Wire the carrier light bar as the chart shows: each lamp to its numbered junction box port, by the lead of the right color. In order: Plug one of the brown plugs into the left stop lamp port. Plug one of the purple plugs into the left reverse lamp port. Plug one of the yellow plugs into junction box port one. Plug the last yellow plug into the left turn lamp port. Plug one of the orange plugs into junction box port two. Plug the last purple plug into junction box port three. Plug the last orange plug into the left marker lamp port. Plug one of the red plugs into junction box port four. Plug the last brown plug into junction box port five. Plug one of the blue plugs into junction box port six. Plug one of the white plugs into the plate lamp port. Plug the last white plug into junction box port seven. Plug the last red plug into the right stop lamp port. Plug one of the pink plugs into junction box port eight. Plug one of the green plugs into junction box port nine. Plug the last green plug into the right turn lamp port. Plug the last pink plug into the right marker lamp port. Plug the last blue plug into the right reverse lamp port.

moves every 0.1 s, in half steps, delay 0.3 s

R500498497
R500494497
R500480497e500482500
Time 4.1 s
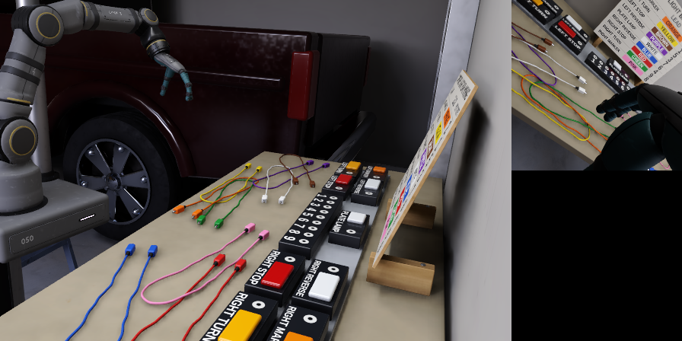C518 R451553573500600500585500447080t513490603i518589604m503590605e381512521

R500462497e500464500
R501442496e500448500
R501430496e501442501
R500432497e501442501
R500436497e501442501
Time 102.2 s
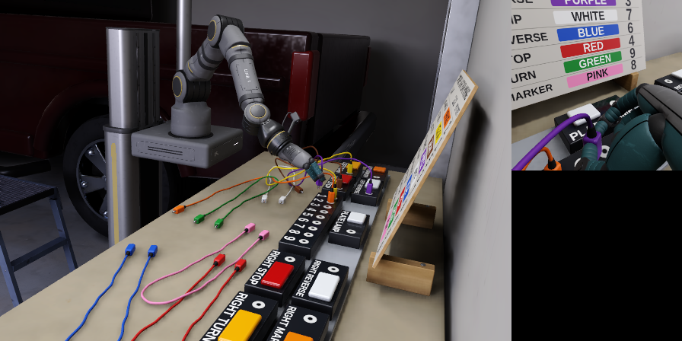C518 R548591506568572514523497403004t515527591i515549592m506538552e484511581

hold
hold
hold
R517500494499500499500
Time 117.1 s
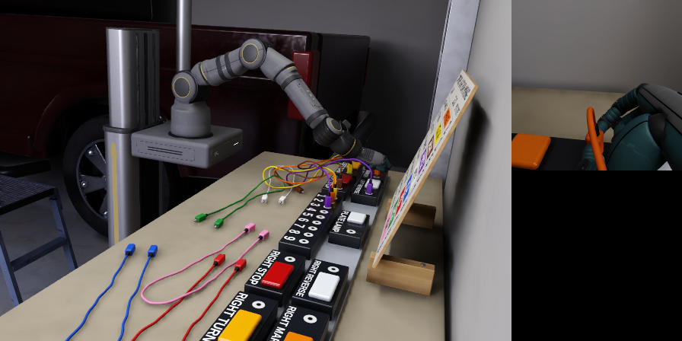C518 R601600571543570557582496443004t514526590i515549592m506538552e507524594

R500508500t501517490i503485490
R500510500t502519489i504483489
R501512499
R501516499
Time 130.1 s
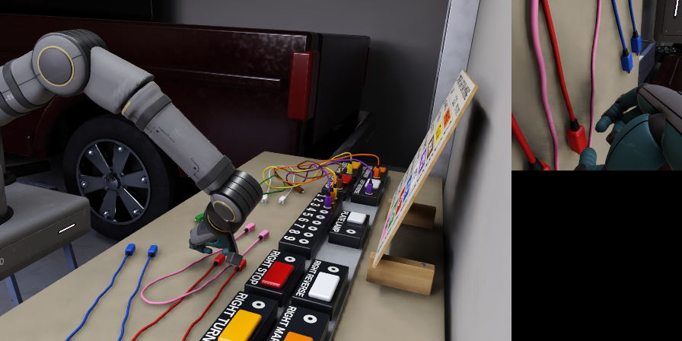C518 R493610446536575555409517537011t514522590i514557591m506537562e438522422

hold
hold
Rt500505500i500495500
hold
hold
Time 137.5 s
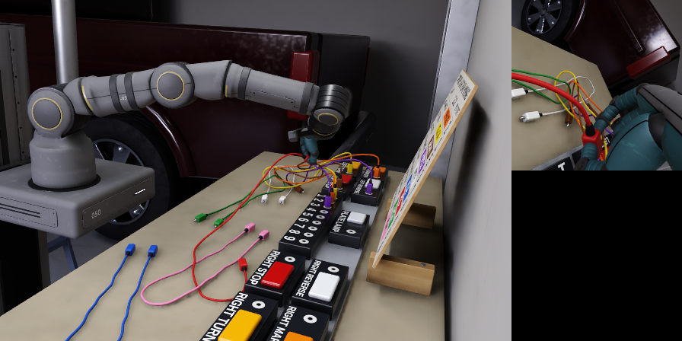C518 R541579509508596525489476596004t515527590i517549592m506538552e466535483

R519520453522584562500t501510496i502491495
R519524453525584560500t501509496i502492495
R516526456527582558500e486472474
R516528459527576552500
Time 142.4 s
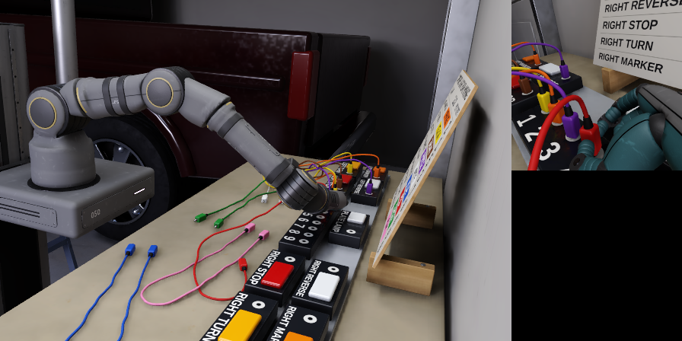C518 R550603497492561579599495513004t519527590i515549591m506538552e464537473

hold
hold
R499506501t499514493i503487492
R500498500t499505498i501495498
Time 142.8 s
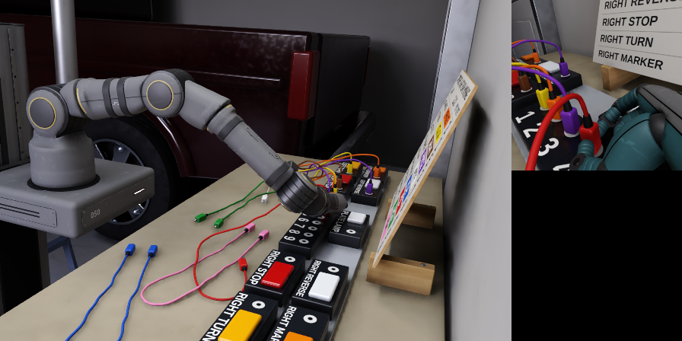C518 R550604497492561579599495513003t519527590i515549591m506538552e465538473

R500496500t500499500i500501500
R500494500t500498500
Rt500498500i500502500
R500492497t500498500i500503500
R500488483t500496500i499504500
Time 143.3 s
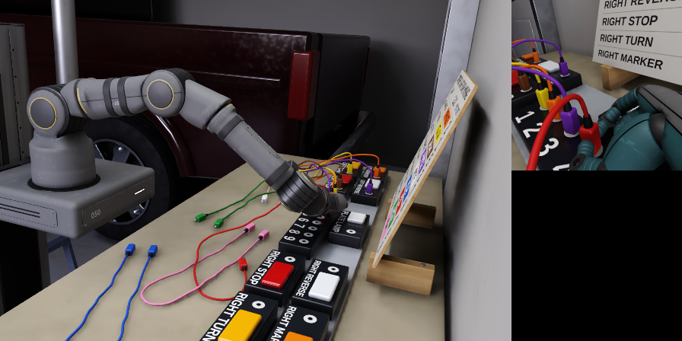C518 R550604497492561579599496513004t519527590i515549591m506538552e464538473

R503478463t500496500
R506460432t498498500i499503500m500499503
R509440410t497500500i500503500m500500505
R510416400t497501500m500500506
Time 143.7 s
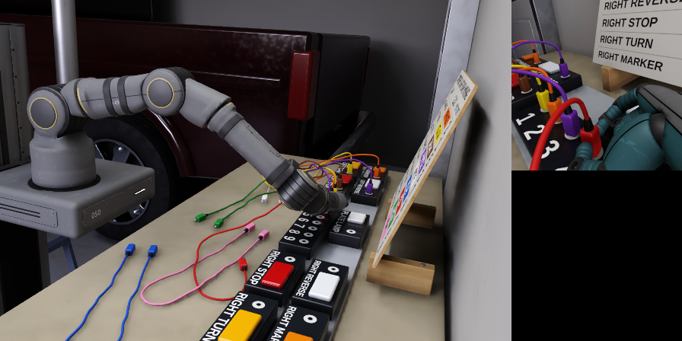C518 R550603496492561579599496513009t519523590i515552591m506538552e464537473

R509396410t497501500m500500505
R505376434497500494500m500500505
R500366463489502486500m500499504
R493382504472504469500e457376522
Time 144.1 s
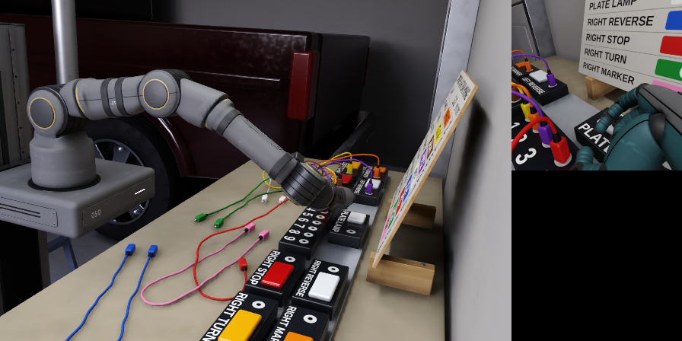C518 R552595485492561579599496513012t517522590i515556591m506537557e463538469

R483414545454506453500
R473448580435506446500
R464474603421506443500
R458492617413506449500
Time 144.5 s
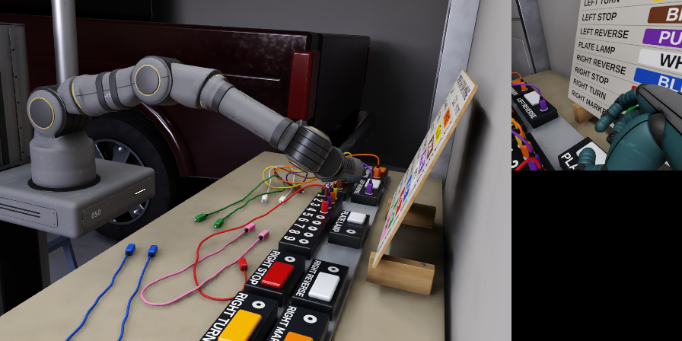C518 R552577477497566575599491513011t515522590i515556591m506536562e460529468

R456504623408506456500
R457512610415506469500
R463518593425506481500
R467522578435504488500
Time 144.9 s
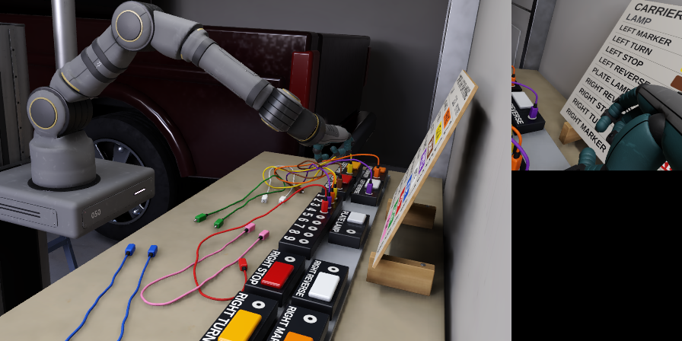C518 R550570490523586546593467517011t515522590i515556591m506536562e448506479

R471524571439504493500
R473526569442504495500
R474524571443504497500
R477520571442504498500
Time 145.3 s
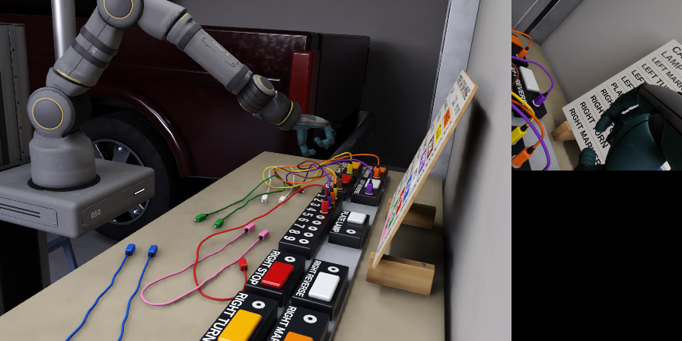C518 R545572505537593507588463529011t515522590i515556591m506536562e439498490

R478522575438504500500
R481526581431504501500
R483538579431504504500
R484548572436504507500
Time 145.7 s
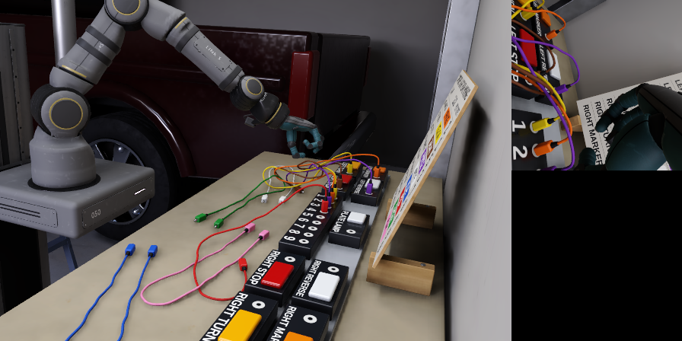C518 R541578515537590479589473537011t515522590i515556591m506536562e435499511

R487574555448504507500
R489602540463504505500
R493612524477502506500
R497606511
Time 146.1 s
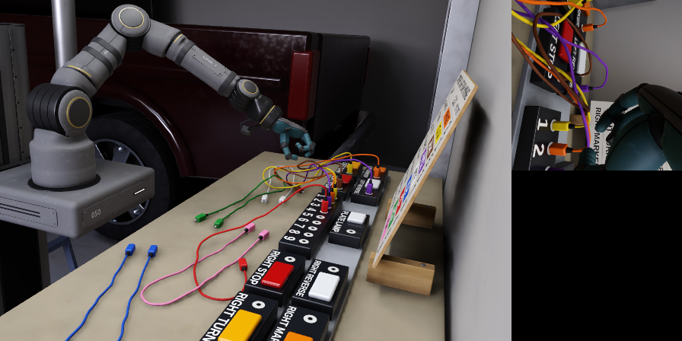C518 R538583526533579448590490542011t515522590i515556591m506536562e429512535

R499576504496500501500
hold
hold
hold
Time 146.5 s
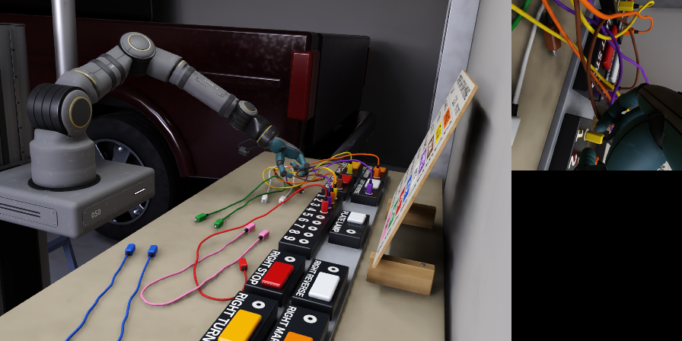C518 R537598531530570435591500541011t515522590i515556591m506536562e430527545

hold
hold
hold
R506516503500498500500
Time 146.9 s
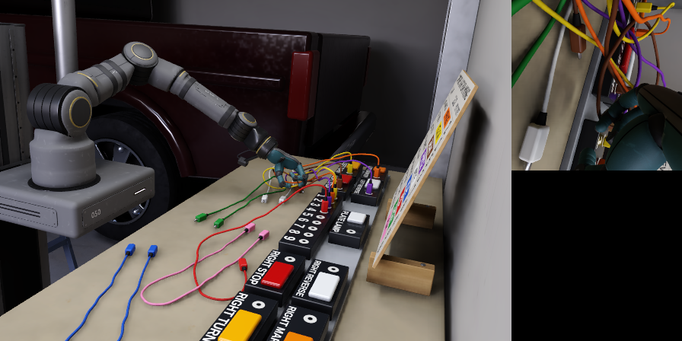C518 R536604531530569435591500541011t515522590i515556591m506536562e431531546

R511534511501496501500
R517546520501494501500
R522546528503492500500
R524538535503490500500
R527532541503490500500
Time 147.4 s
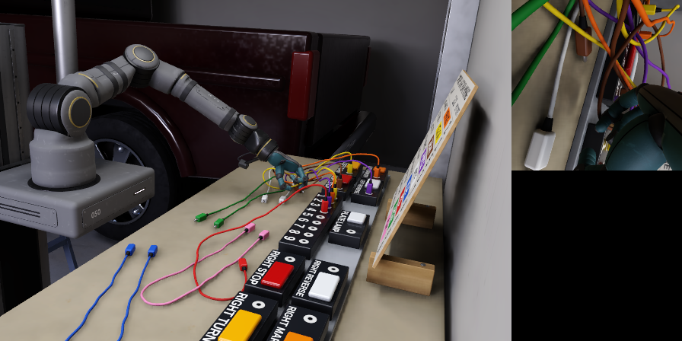C518 R537606532530570435591500542011t515522590i515556591m506536562e431533546

R531522545503490500500
R532514547503490500500i500500501
R532508544i499500501
R528502540
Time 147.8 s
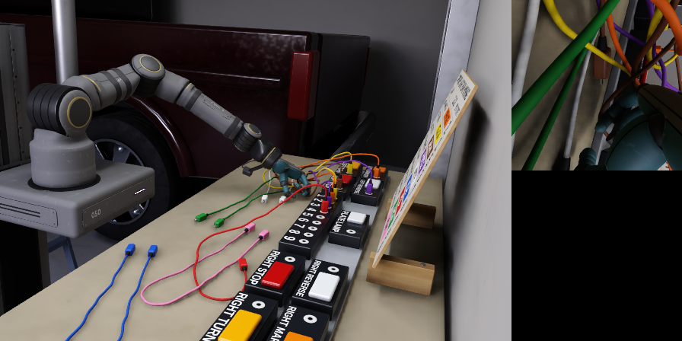C518 R541612538533570437588500547011t514522590i515556591m506536562e435539546

R515500533
R503500528
R491500528
R484500530
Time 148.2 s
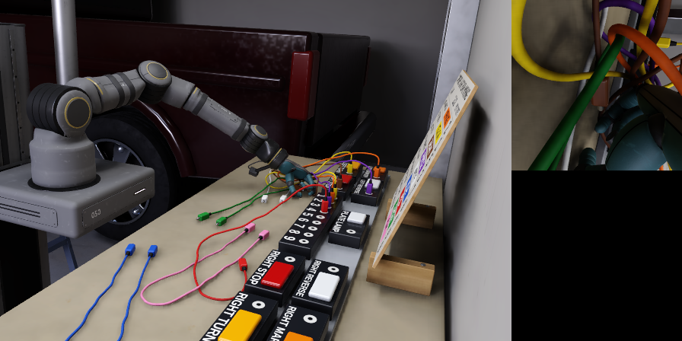C518 R546614544535571439587500550011t514522590i514556592m506536562e439542544

R481500532
R480500534
R481500532
R483500528
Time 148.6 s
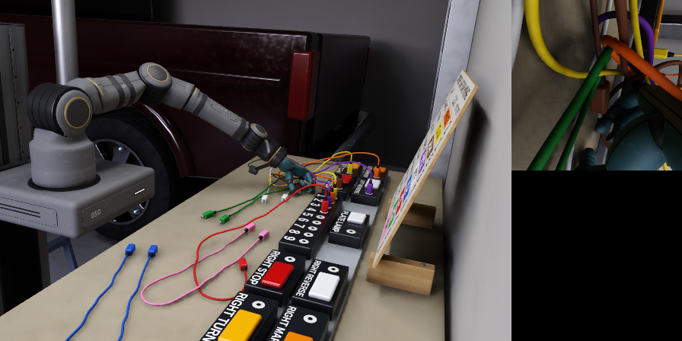C518 R545614549535571439587499550011t514522590i514556592m506536562e439544544

R487498521i500501499
hold
hold
hold
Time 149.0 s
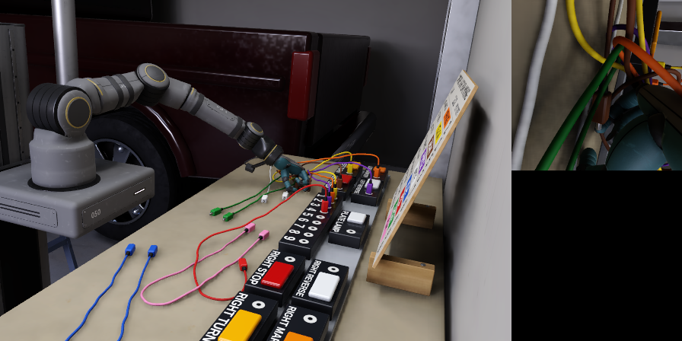C518 R543614554535571439587499550011t514522590i514556592m506536562e438544546

Rm499501500
hold
Ri500500501
Rm500500501
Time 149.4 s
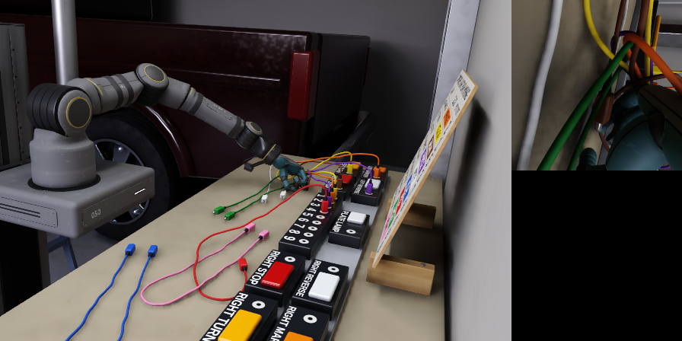C518 R542614555535571439587499550011t514522590i514557591m506536562e437544546

Rt501501501
R500498506503508503500
R501498516507516504500
R503498525511524506500
R503498531511526506500
R503498534513528507500t501500500
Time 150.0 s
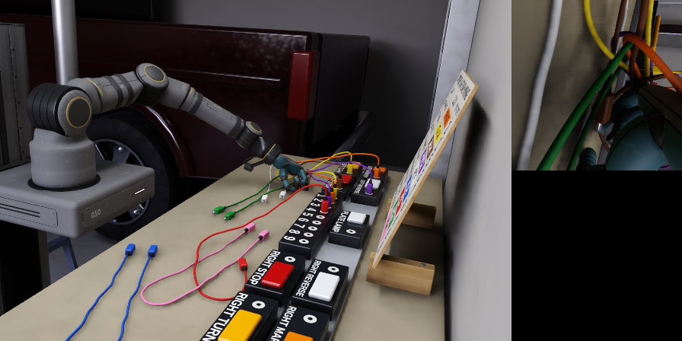C518 R542614555535571439587499549011t514523591i514557592m505537563e437544546

R503498534513528507500
R501498530510520504500t500499499
R498498524506512503500
hold
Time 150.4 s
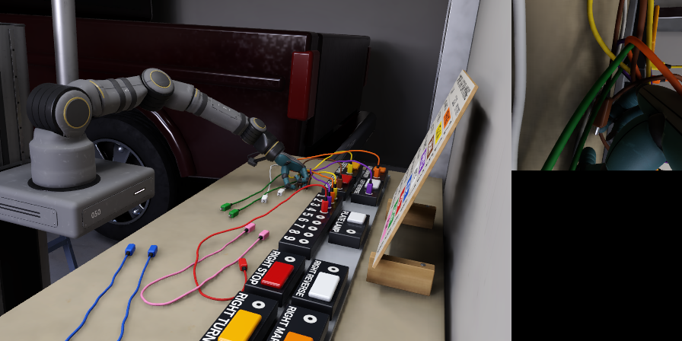C518 R542614559525576439593500537011t515523591i514556592m505537563e442548544

R499498507i500500499
hold
R500498500
hold
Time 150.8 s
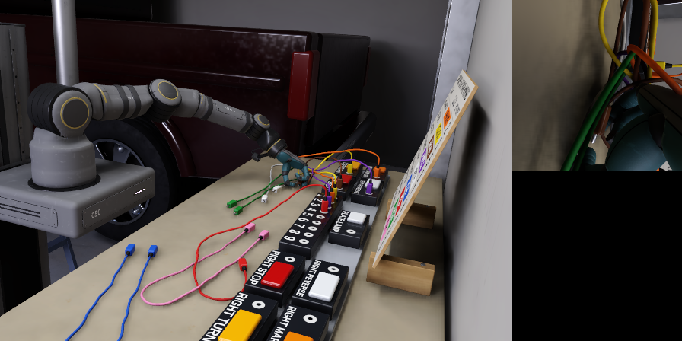C518 R542614563517579441596500529011t515522590i514557592m505537563e446553540

hold
R501498501510506501500
R501498504520514503500
R503498506531522506500
R503498506538526507500
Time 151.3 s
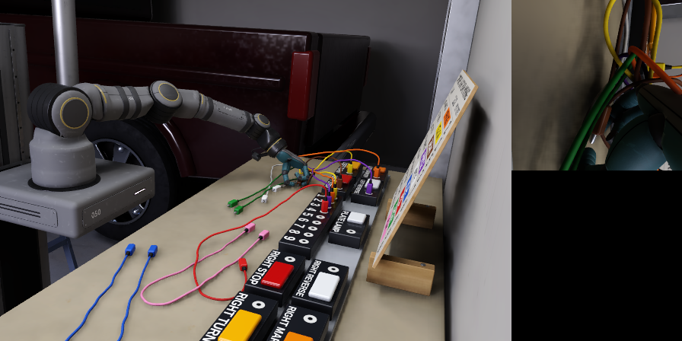C518 R542614564517579441596500528012t515522590i514556591m505537563e447554540

R503498506541528507500i500500501
R501498504542530509500
R503496506542530509500
R503496506542530509500
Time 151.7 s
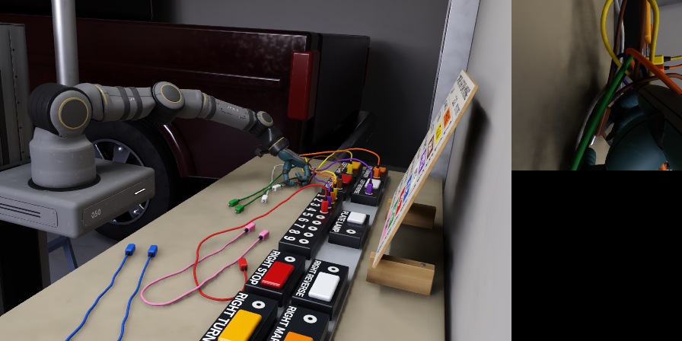C518 R543614565511586450598499519012t515522590i514556591m505537563e449554538

R503496506542530509500
R501498507541528507500
R501498507532522507500
R503498508524516504500i500499499
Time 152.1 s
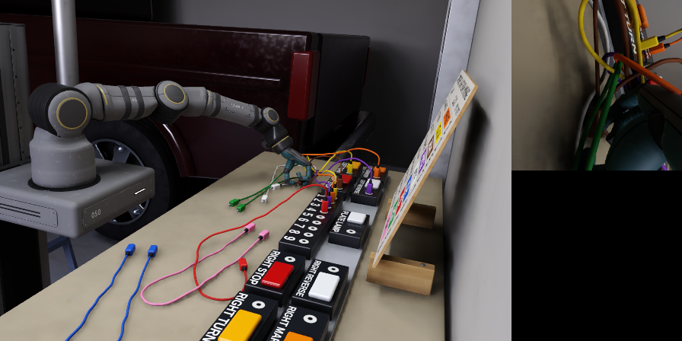C518 R543614567501595470600500503012t515522590i514557592m505537563e452553535

hold
hold
hold
hold
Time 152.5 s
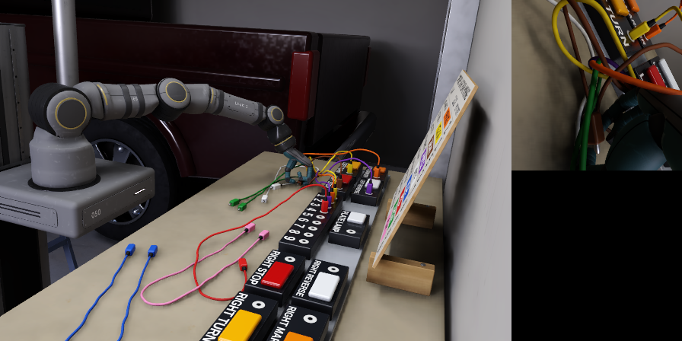C518 R543614569495599489599504491012t515522590i514557592m505537563e453551533

hold
hold
hold
R503500503506502500500
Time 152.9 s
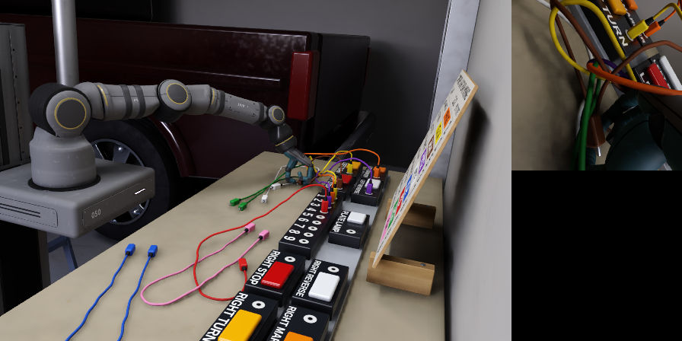C518 R543614570494599492599505489011t515522590i514556591m505537563e454552532

R508500506511502500500
R508500506
R506498503508500500500
R503498500504500499500
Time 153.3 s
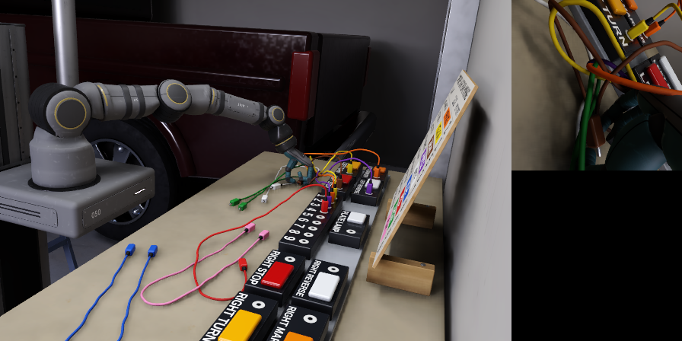C518 R543614570494600492599505489011t515522590i514556591m505537563e454552532

hold
hold
hold
hold
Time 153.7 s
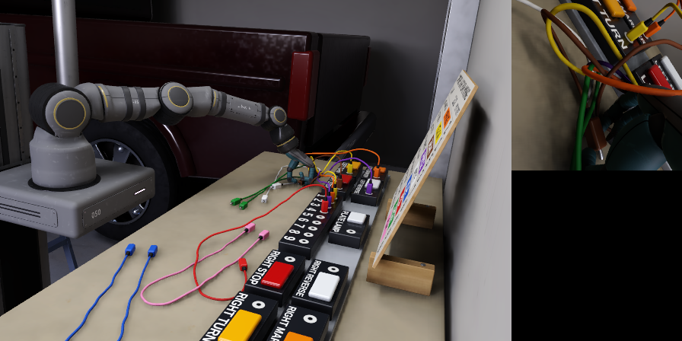C518 R544614571494600497599505489011t515522590i514556591m505537563e455553531

Rt500503500i500497500
Rt500505500i501495500
hold
Ri501495500
Rt500498500i500499500m500500499
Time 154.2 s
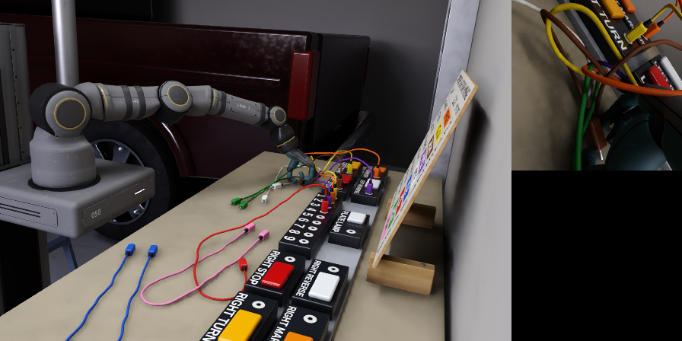C518 R544614571495600497599505488011t515522590i514556591m505537563e454552532

Rt500503498i500495498m500500498
Rt501508496i502491495m500500497
Rt501511495i502489494m500500497
Rm500500497
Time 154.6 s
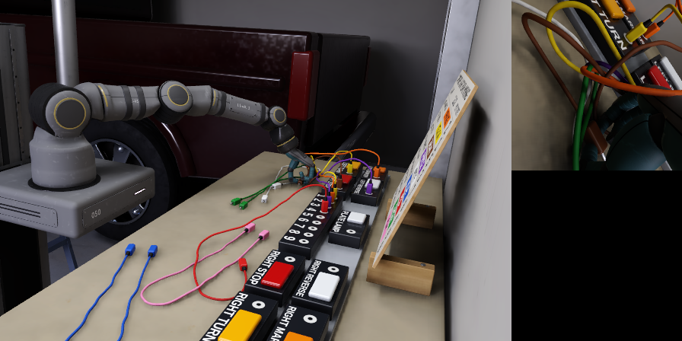C518 R544614571495600497599505488005t515526591i515552592m505537563e454552531

Rt502511495i502490495m500500497
hold
Ri502489495m500500497
hold
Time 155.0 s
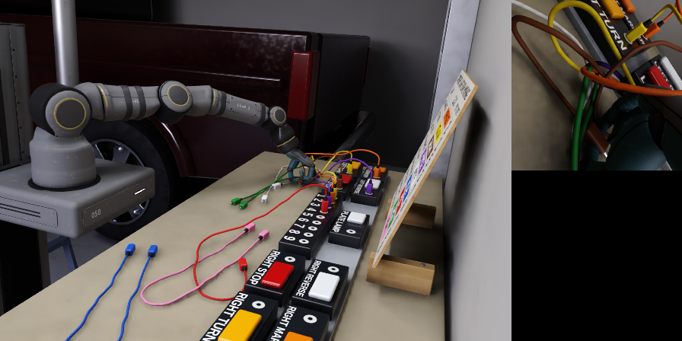C518 R544614571495600497599505488004t514527590i515550591m505537559e454552532

hold
Rt502512495i501488494m500500498
hold
R497496492
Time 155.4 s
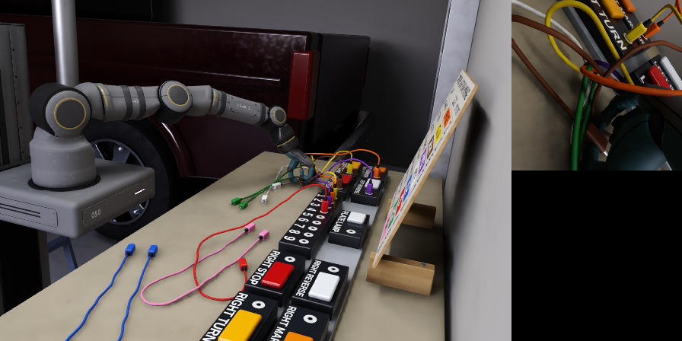C518 R544614571495600497599505488003t514527590i517550592m505537556e454552531

R493488479497500500500t502513494m500501498
R486482458496500499500
R479480436494500497500
R472482418493500496500
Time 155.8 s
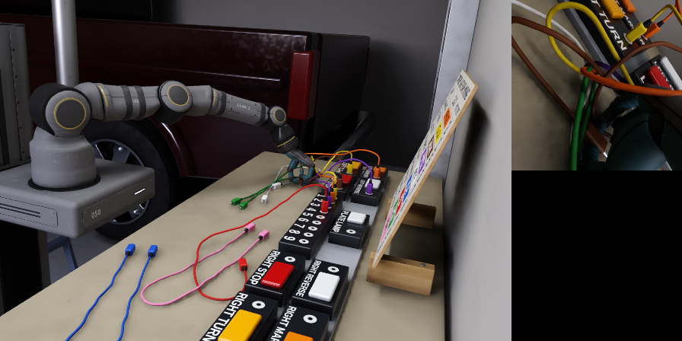C518 R544614571495600497599505488003t514527591i516549592m505537554e454552532

R468488408
R469494404494500497500
R471498402494500497500
R474502399493500499500
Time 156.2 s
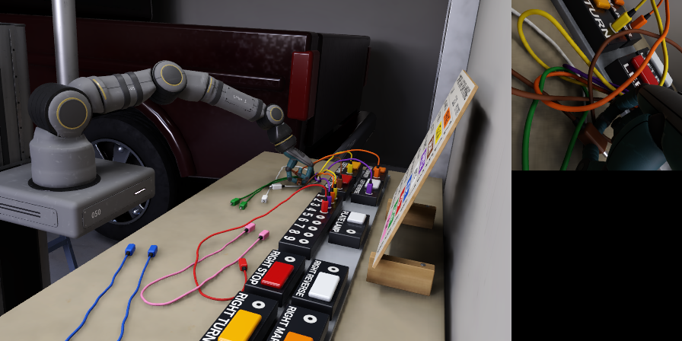C518 R542612563496600495599503488003t514527591i516549592m505538553e449539535

R475506401493500499500
R478510401
R479514402
R483514409
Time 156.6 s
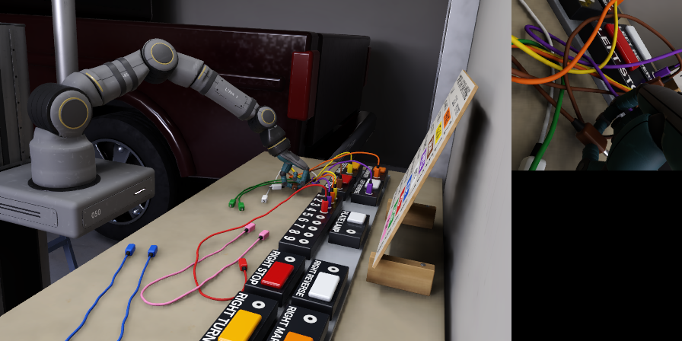C518 R537611548498600492599501489003t514528591i516549592m505538553e445527535

R489516421
R493512442
R496508465
R497504480500500500500
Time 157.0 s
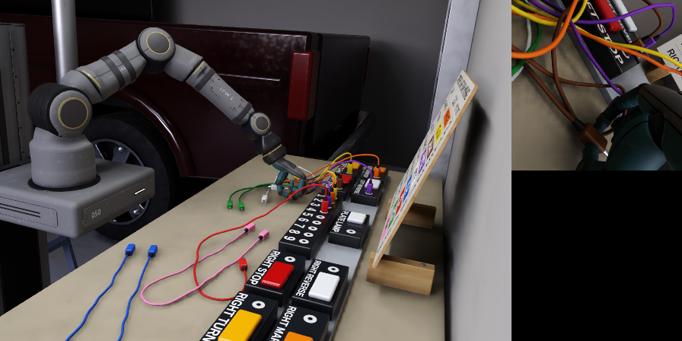C518 R534613534498599490599500489003t514528591i516549592m505538553e444521531

R499504490
hold
hold
hold
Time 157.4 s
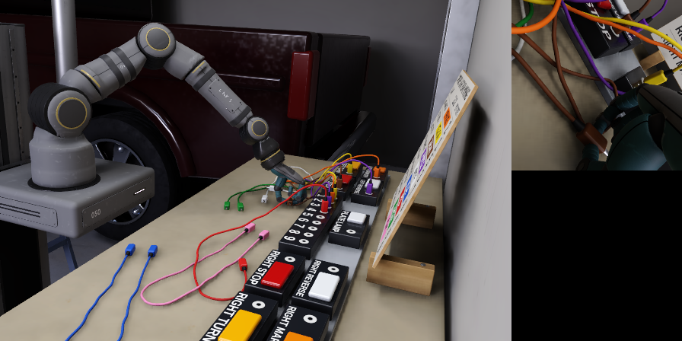C518 R533614527499600490599500489003t514527591i516549592m505538553e445519528

hold
hold
hold
hold
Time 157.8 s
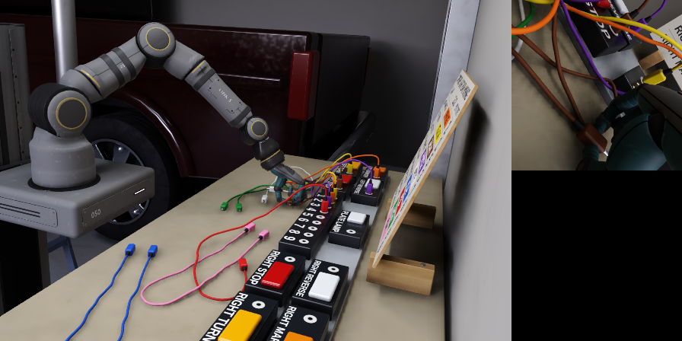C518 R533614527499600490599500489003t514527591i516549592m505538553e445519528

hold
hold
hold
hold
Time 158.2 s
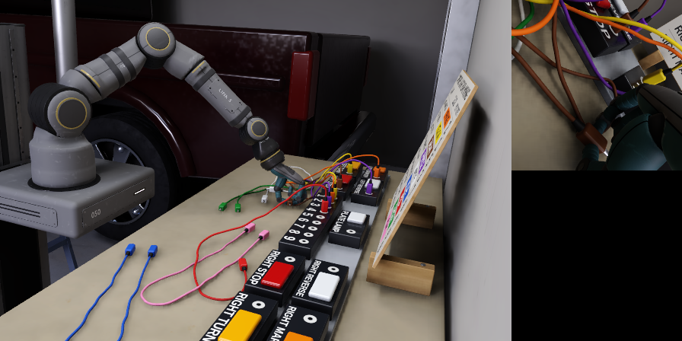C518 R533614527499600490599500489003t514527591i516549592m505538553e445519528

hold
R499504499
R500502500497500500500t502511495i501489494
R500502500492500500500t502509496i501491495
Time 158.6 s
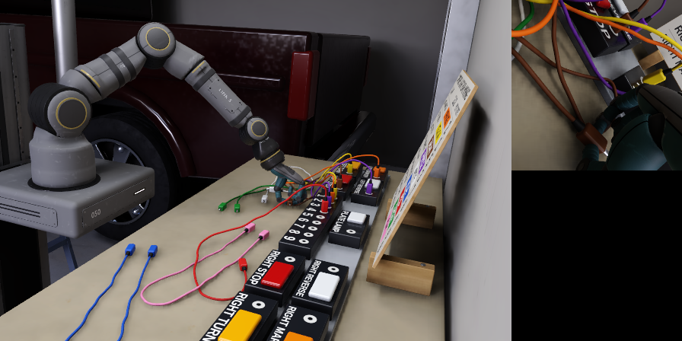C518 R533614527499600490599500489003t514527591i516549592m505538553e445519528

R500502500482500499500t502508497i500492496
R499504501470500498500t501507497i499493496
R499502501459500498500i499493497
R500502500452498500500t501506497i501494497
R500502500450498501500i501494498
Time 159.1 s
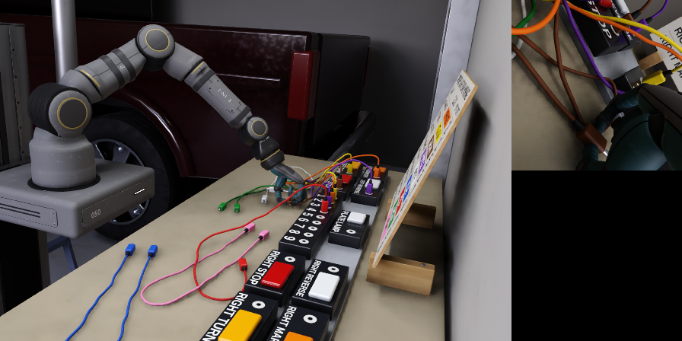C518 R533614527500599485599499489004t514527591i516549592m505538553e444521530

R500502500450498504500
R500502500449498505500t501506498i501495498
R500502500450498510500
R500502500450498513500m500500501
